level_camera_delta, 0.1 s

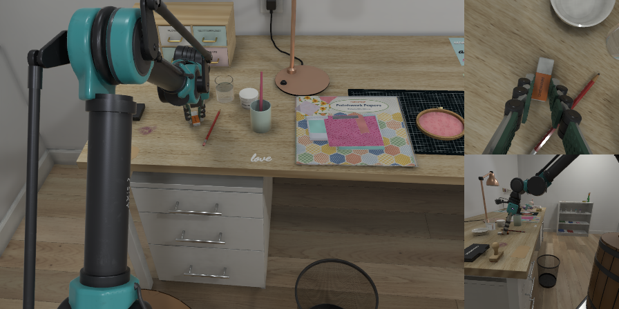R -162 829 1083, -8 94 34, 97 0 24, 21. Camera 1603, -4 67 74, 100 6 0

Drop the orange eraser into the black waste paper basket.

R500499500500500500479
